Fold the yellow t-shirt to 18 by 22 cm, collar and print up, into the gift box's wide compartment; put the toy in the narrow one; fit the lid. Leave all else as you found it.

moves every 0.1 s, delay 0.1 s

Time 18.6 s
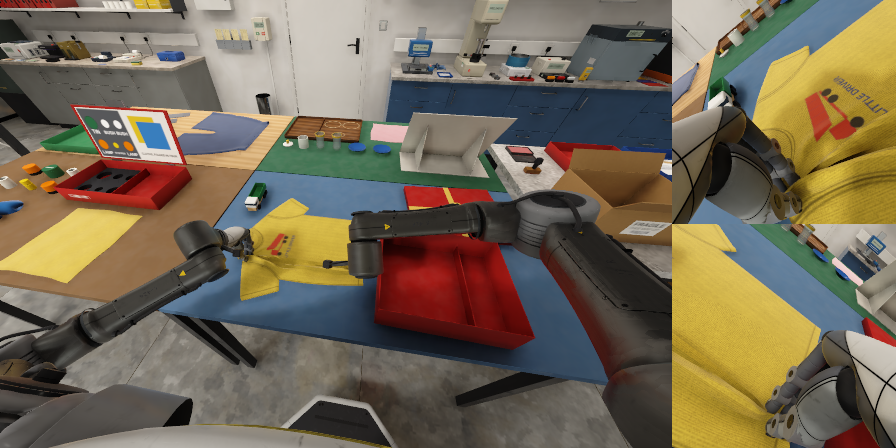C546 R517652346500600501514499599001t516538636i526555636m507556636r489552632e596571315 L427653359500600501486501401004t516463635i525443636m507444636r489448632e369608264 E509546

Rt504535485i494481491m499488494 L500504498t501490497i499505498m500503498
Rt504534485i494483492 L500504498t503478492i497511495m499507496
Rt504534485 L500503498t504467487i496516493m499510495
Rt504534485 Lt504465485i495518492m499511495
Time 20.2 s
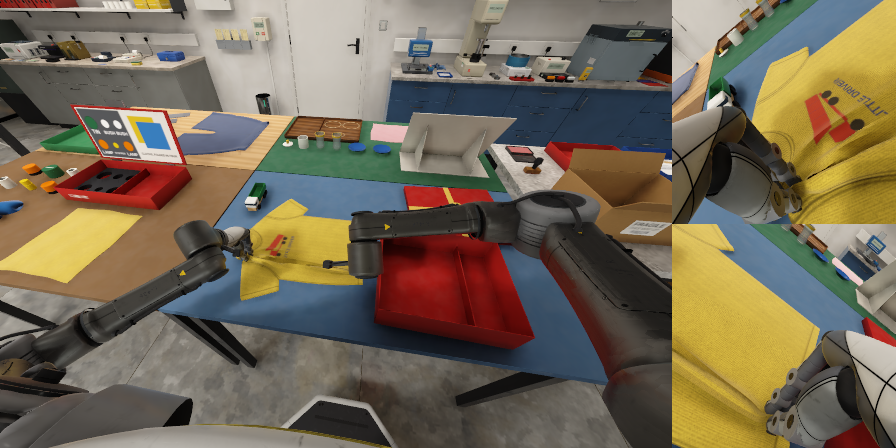C546 R517652346500600501514499599000t517539635i526552635m508556636r489551632e596571315 L427653359500600500486500401000t516462635i525446636m503446636r489449631e369608264 E509546

Rt504534485 Lt504465485
Rt504534485 Lt504465485
Rt504534485 Lt504465485
Rt504534485 Lt504465485
Rt504534485 Lt504465485
Rt504534485 Lt504465485
Rt504534485 L500503498t504465485
Rt504534485 Lt504465485
Rt504534485 L500504499t504465485
Rt504534485 Lt504465485
Rt504534485 Lt504465485m502510495
Rt504534485 Lt504465485
Rt504534485 Lt504465485
Rt504534485 Lt504465485
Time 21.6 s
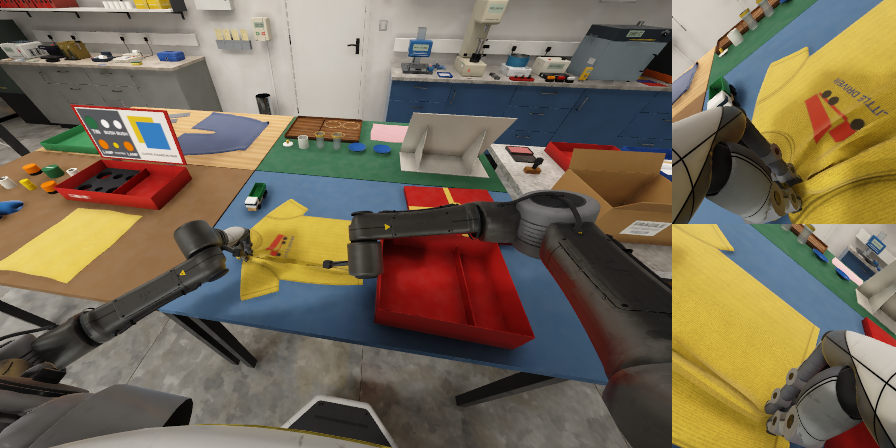C546 R518652346500600501514499599000t517539635i526552635m508556636r489551632e596571315 L427653359500600500486500401000t516462635i526446636m505446636r489448632e369608264 E509546

Rt504534485 Lt504465485
R501501499t504534485 L500502499t504465485
R501499500t504534485 L500500500t504465485
R501495502t504534485 L500497501t504465485
R502492503t504534485 L500493502t504465485
R502489503499500500500t504533485 L501489503t504465485
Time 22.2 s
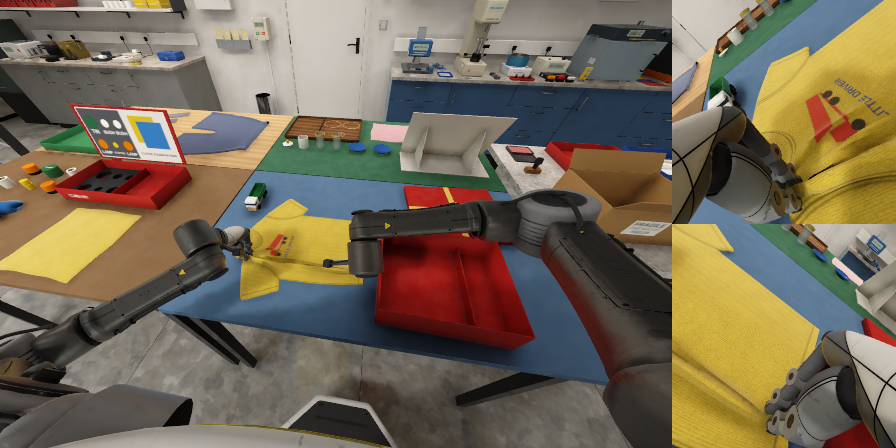C546 R518651346500600501514499599000t517540635i526552635m508555636r489551632e596570315 L427652359500600500486500401000t516462635i526446636m505446636r489448632e369608264 E509546

R502487504t504533485 L501486504t504465485
R502485506t504533485 L501484506t504465485
R503485508t504533485 L501484507t504465485
R503485509t504533485 L501484509t504465485
